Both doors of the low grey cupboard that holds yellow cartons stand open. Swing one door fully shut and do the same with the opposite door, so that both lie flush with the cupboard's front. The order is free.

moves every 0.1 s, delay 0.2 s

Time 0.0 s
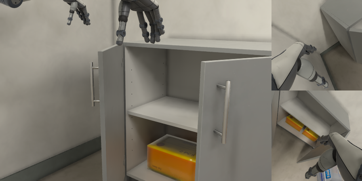C514 R498509424499600500562501578096t515488623i521606624m504606625r487607622l472604602e445451351 L431499589499600500437500422096t515512623i521394624m504394625r487393622l472396602e380473519

hold
R509500497501502499500e498507504 L503504492500501500500
R523500492502506497500e495518510 L507511479500504500500
R536501488502509496500e495528515 L510518467500506500500
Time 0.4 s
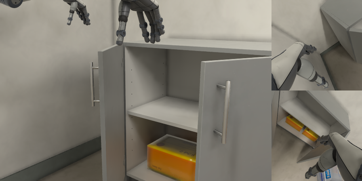C514 R499509424500600500562500578096t515488623i521606624m504606625r487607622l472604602e445451351 L431499589500600500437500422096t515512623i521394624m504394625r487393622l472396602e380473519

R544502485503510495500e500532519 L512521461500507500500
R546504484503511495500e507526516 L514522460500507500500
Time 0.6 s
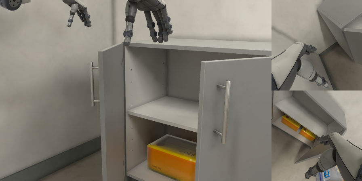C514 R503509423501600501565498576096t515488623i521606624m504606625r487607622l472604602e444454353 L432501585500600500435500424096t515512623i521394624m504394625r487393622l472396602e379475516

R546506483503511495500 L514523459499507500500
R546508484503511494500 L514523458499508500500
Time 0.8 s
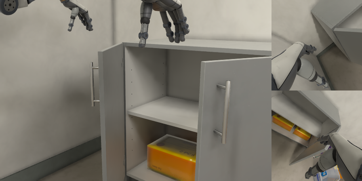C514 R516510419506600504572493569096t515488623i521606624m504606625r487607622l472604602e444461357 L436507574500600500430500428096t515512623i521394624m504394625r487393622l472396602e378479511

R546511484503512494500 L513523458500508500500
R545515485503512494500 L513523458500508500500
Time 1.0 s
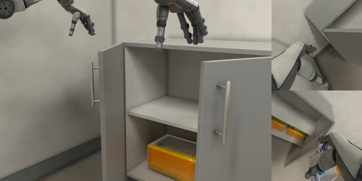C514 R526511416509599505577489563096t515488623i521606624m504606625r487607622l472604602e447465360 L439511565500600500426500432096t515512623i521394624m504394625r487393622l472396602e377483505

R543521486503511493500 L513523459499507500500
R536527489503511493500 L513522460499507500500
